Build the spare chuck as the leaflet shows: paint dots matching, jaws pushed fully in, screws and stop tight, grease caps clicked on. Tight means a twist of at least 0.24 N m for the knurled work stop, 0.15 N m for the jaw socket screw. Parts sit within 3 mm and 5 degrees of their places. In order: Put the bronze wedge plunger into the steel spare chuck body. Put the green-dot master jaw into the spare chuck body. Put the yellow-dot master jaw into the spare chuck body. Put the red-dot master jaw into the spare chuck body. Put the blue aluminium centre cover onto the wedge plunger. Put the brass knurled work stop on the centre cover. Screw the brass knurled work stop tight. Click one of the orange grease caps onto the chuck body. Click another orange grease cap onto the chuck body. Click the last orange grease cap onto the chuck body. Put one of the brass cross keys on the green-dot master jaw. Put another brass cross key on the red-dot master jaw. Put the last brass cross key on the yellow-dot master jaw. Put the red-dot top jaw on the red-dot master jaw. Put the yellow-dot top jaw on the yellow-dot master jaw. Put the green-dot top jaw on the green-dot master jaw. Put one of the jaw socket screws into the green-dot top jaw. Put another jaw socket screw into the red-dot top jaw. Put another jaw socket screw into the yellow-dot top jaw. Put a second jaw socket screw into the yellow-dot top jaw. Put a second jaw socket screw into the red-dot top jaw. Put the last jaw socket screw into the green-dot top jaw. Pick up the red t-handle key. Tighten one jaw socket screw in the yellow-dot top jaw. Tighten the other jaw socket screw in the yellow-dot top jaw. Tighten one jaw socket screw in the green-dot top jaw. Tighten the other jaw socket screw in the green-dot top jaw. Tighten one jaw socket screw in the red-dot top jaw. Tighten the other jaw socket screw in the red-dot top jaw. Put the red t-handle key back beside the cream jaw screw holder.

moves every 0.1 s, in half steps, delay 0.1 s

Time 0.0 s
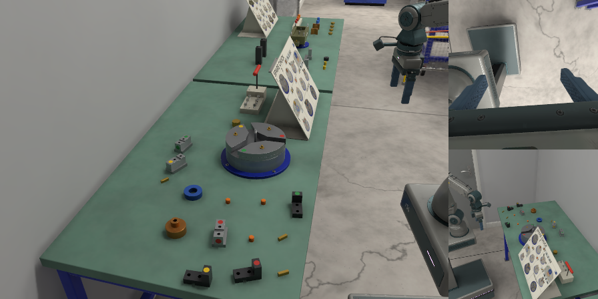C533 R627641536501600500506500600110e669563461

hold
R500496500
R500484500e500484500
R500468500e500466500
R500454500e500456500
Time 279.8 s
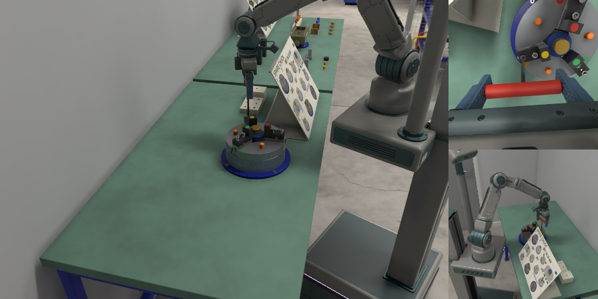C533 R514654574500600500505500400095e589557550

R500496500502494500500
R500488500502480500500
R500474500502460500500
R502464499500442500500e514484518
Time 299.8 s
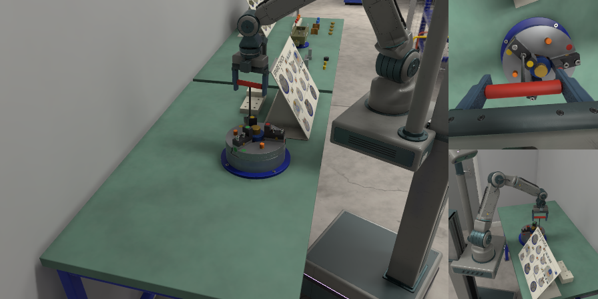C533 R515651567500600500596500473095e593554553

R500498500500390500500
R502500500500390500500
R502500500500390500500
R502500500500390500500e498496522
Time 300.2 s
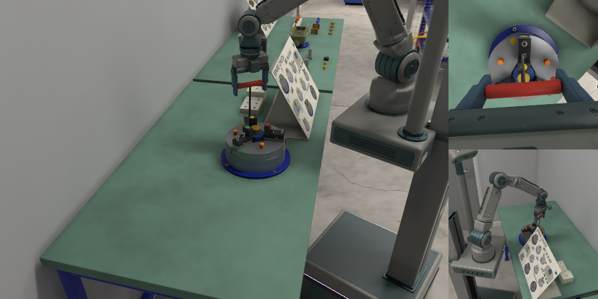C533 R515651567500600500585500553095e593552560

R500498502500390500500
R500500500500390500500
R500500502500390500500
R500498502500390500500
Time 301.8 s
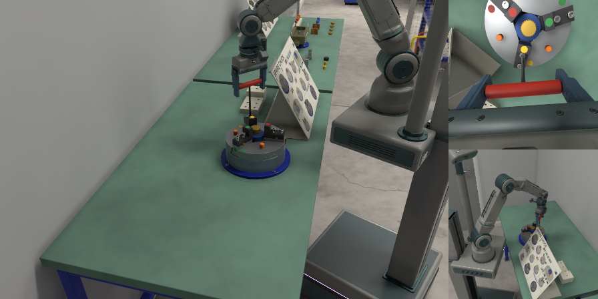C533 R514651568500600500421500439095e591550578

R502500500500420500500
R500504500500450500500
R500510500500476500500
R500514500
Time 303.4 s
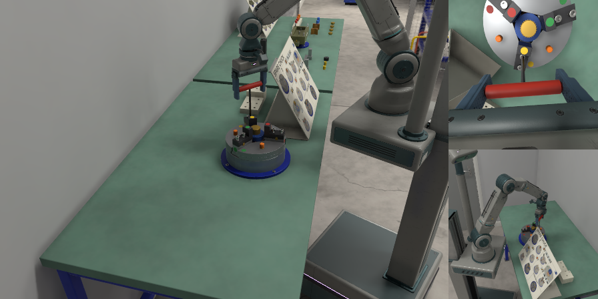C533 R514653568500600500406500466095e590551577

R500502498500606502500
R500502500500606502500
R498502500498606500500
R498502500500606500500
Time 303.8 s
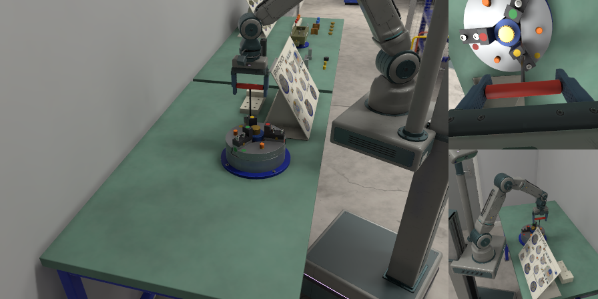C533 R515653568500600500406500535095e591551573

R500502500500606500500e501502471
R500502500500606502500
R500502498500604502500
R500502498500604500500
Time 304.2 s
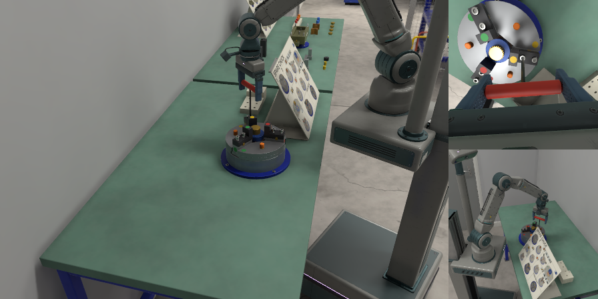C533 R515653568500600500460500592095e591551568

R500502498498604500500
R500502498498606501500
R499502498498606501500
R499502498498604500500e498508468
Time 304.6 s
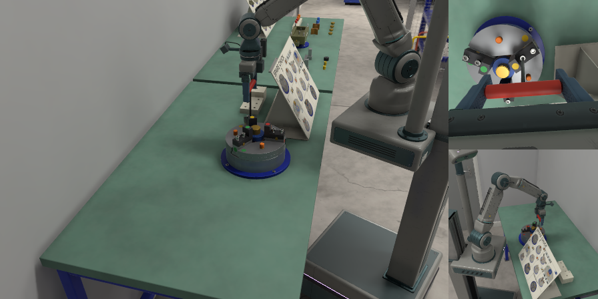C533 R515654568500600501546499589095e591552562

R499502498498604501500
R499502496500604502500
R499502498500606502500
R497502497498606501500
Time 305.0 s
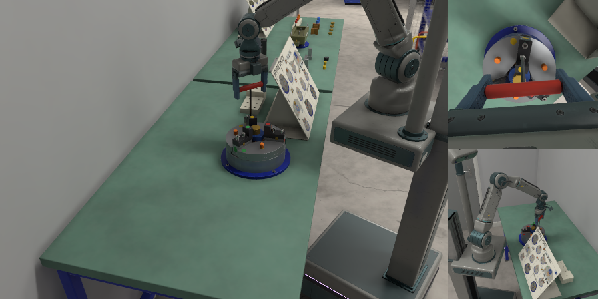C533 R515654568501600501592499539095e591553557

R497502497499604504500
R497502497499604504500e501512465
R496502499499604504500
R496502499500604502500
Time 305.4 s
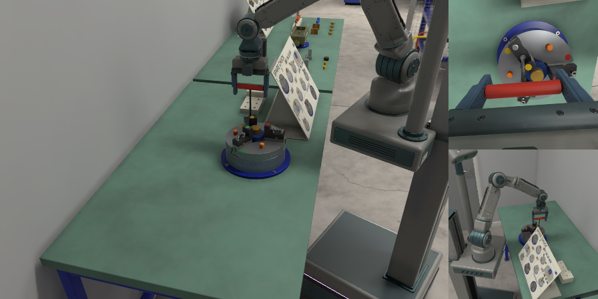C533 R515654567501600500592499461095e591556550

R498500501501596502500
R498492501501546502500
R498482501501488502500
R498482501500436502500
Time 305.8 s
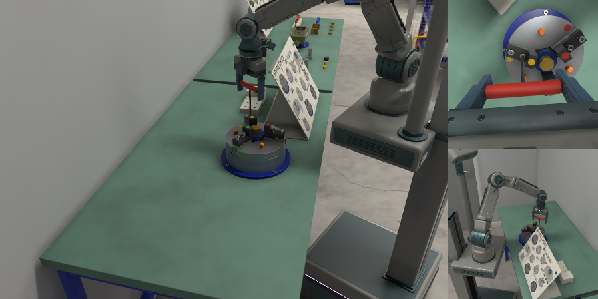C533 R514652567500600500567500425095e592557546

R502494500500404500500
R500500500500392500500
R500500500500390500500e501490529
R502498500500390500500
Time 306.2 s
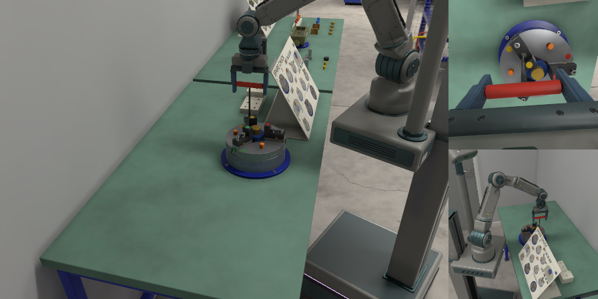C533 R514651567500600500599500483095e592555552

R502498500500390500500
R501498502500390500500
R501500502500390500500
R500500500500390500500
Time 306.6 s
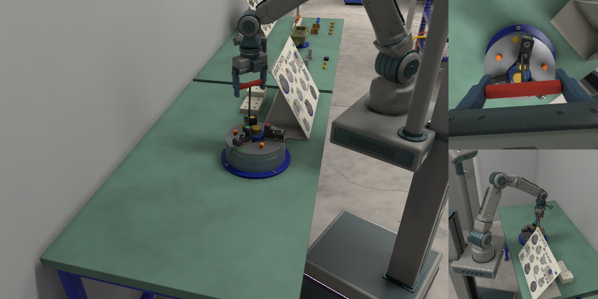C533 R515651567500600500579500562095e593552558

R500498500500390500500e499496520
R500498502500390500500
R500500500500388500500
R500500502500388500500
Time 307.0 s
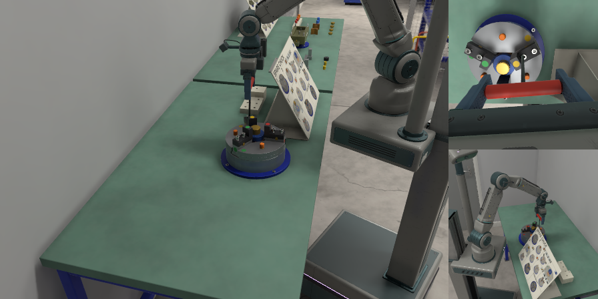C533 R515651567500600500507500600095e592551564

R500500502500390500500
R500498500500390500500
R500498500500390500500
R500498500500390500500
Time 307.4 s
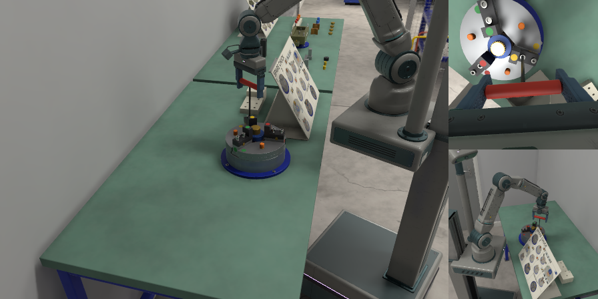C533 R514651568500600500423500564095e592551571

R500500500500390500500e500498515
R500500500500390502500
R500500500500390502500
R500500502500390500500
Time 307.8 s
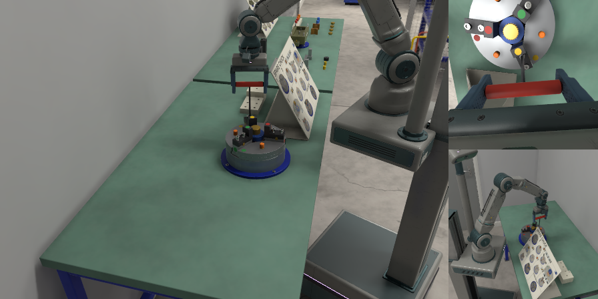C533 R514651567500600500400500497095e592550574

R500500500500390500500
R500500498500390500500
R502498500500394500500
R500500500500420500500
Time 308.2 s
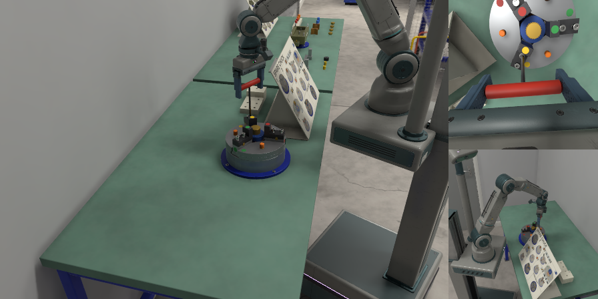C533 R514651567500600500435500424095e591551579

R500506500500450502500e497502503
R500512500500476502500
R500512498
R500508500
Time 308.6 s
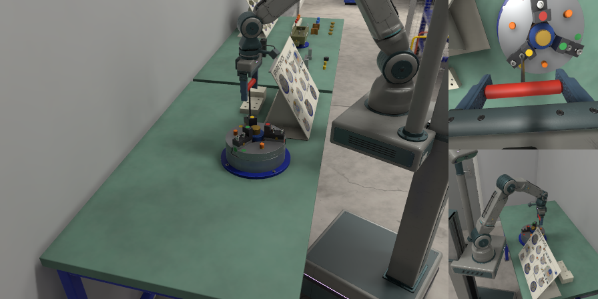C533 R514653567500600500464500407095e591551581

hold
hold
R500500500
R500500500500502500500
R498502500500516500500
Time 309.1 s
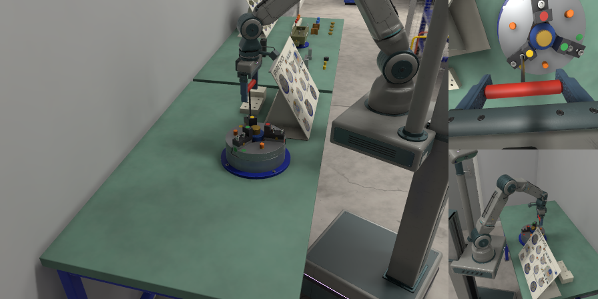C533 R514653567500600500463500407095e590551581

R498502501500534500500
R498502501500564502500
R500502502500592502500
R500502500500606500500
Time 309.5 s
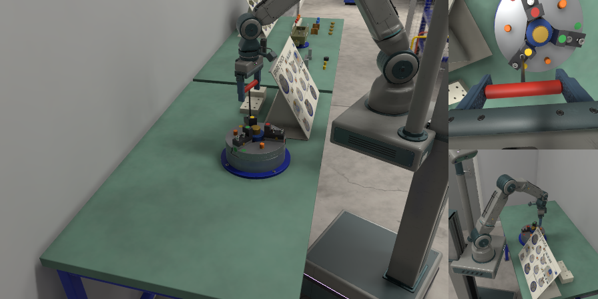C533 R514654568500600500433500426095e590551579

R500502500500608500500
R500502498500608500500e503500472
R500502498500608502500
R500502498500608502500
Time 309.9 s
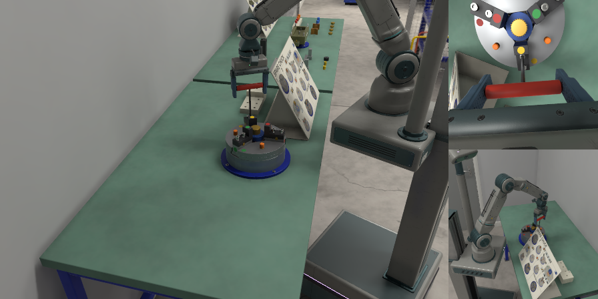C533 R514654568501600500401501488095e590551575

R500502500500608502500
R500502500498608501500
R500502500500608502500
R500502498500606500500e499502471
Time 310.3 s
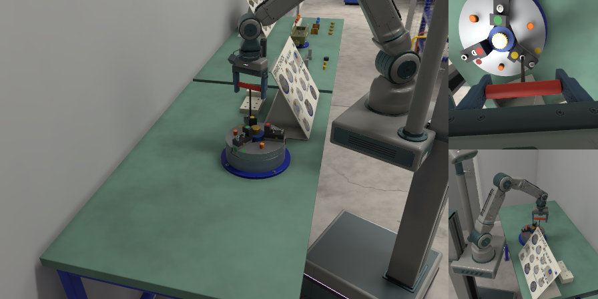C533 R515654568500600500430500571095e591551569

R500502498500606500500
R500502498500606500500
R500502498498608501500
R499502498498608501500
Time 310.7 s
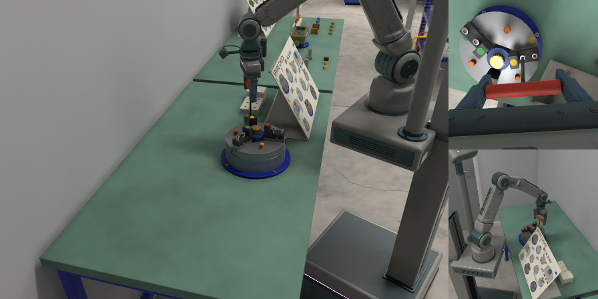C533 R515654568500600501503499600095e591552563

R499502496500606500500e500508469
R497502495500606502500
R497502495498608501500
R497502497497608503500
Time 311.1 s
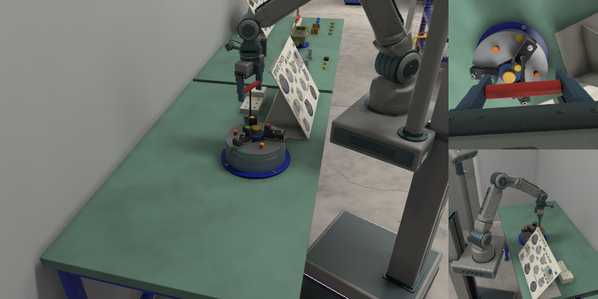C533 R515654568501600501575498566095e591554557

R497502497497606503500e500508467
R495502497499606504500
R495502497500606502500
R494502499499606504500
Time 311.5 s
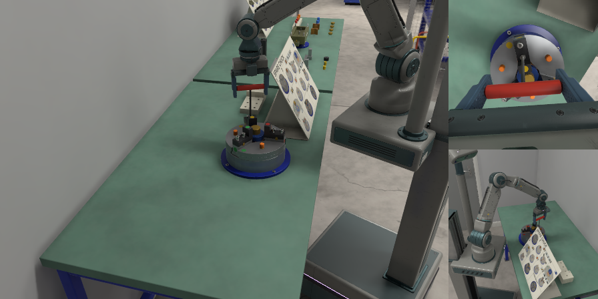C533 R515654567502600500600498502095e591555551

R496502499501608504500
R496502501501608502500
R496502501501600502500
R496502501501564502500e499516473
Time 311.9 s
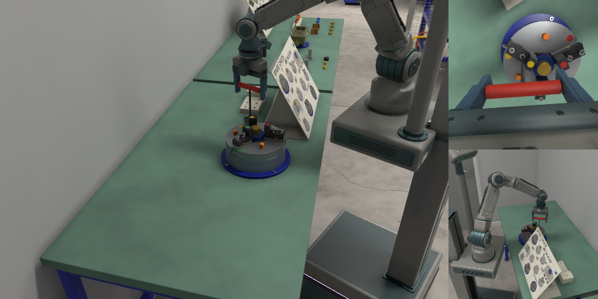C533 R515654567501600500564499423095e590559543

R496502501501526502500
hold
hold
R496496501502492500500
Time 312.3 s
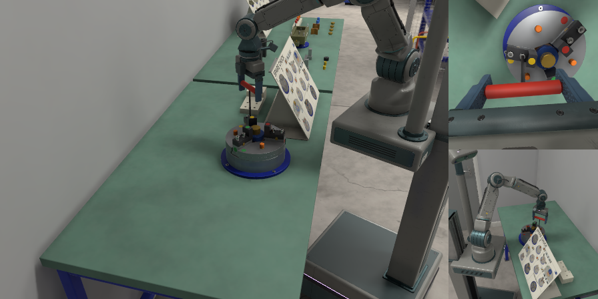C533 R515654567501600500549499413095e590560542

R498486500501482502500
R498456500501480502500
R498432500500478502500
R500446494500450500500
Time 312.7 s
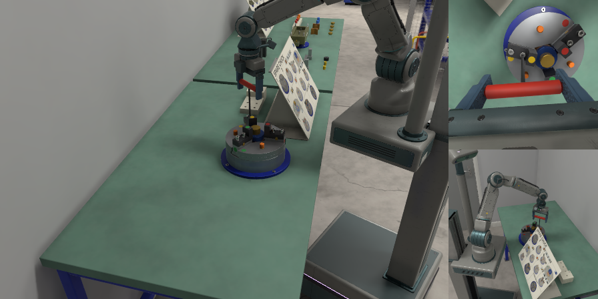C533 R514648567500600500559500419095e593557544

R497472487500416500500
R496488484500398500500
R495496486500396500500e499492520
R496498484500396500500
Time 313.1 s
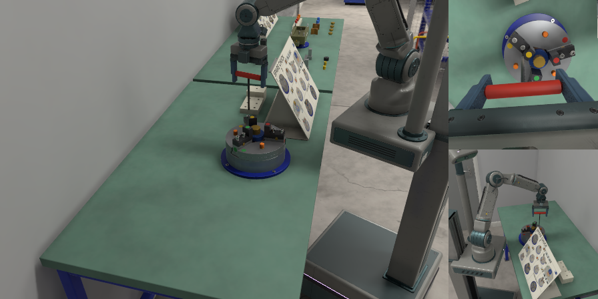C533 R513642564500600500595500470095e595554550

R496500483500396500500
R496500484500396500500
R495500486500396500500
R494500484500394500500
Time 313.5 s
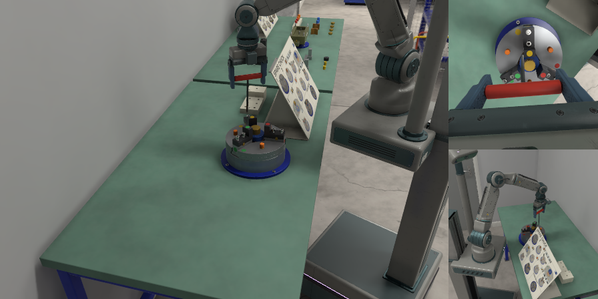C533 R512642561500600500593500537095e595552554

R496500484500394500500
R496500484500396500500e495500511
R496500484500396500500
R496502483500396500500
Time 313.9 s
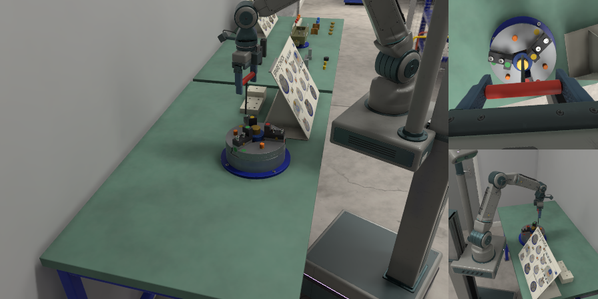C533 R511642558500600500538500592095e594552558

R495502486500396500500
R495502486500394500500
R496504484500394500500
R496504483500396500500
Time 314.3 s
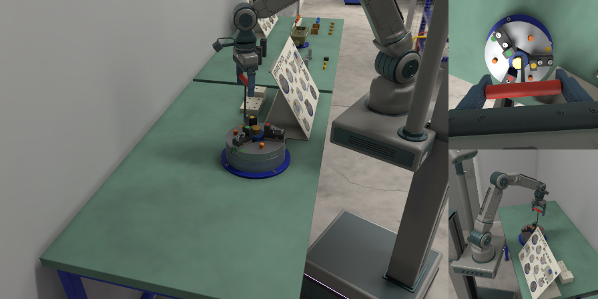C533 R510643554500600500460500592095e592552562

R496504484500396500500e494502509
R496504484500394500500e494502507
R496502483500394502500
R496502484500396502500
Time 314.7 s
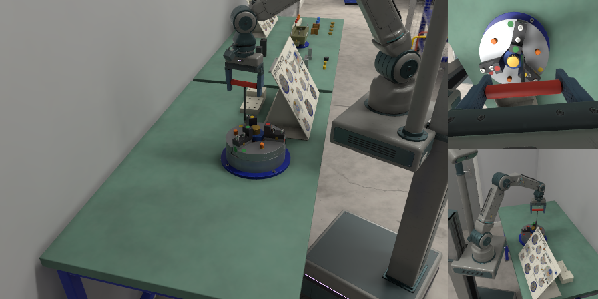C533 R509644551500600500407500536095e590553564

R495502486500396500500
R496504484500396500500
R496504484500396500500
R496504484500394500500e489506510
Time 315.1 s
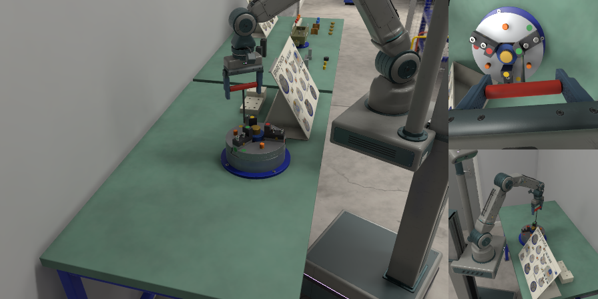C533 R508644547500600500414500450095e587554569

R496504484500394500500
R496506484500398500500
R495510486500408500500
R498518491500440500500
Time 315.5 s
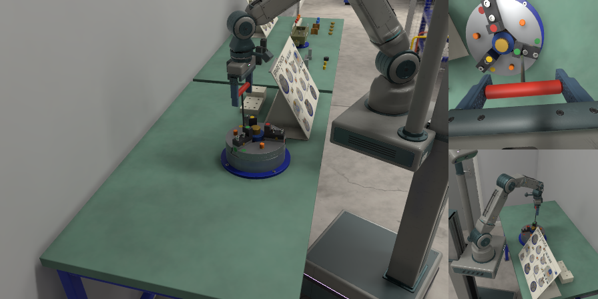C533 R507645544500600500466500406095e585555570

R499524496498474500500
R500516500498492501500
R502504500500498502500
hold
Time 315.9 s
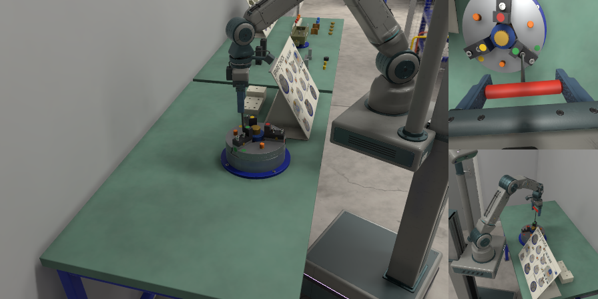C533 R507650542500600499494499400095e583556572

hold
R498506500
R499512498
R499514498
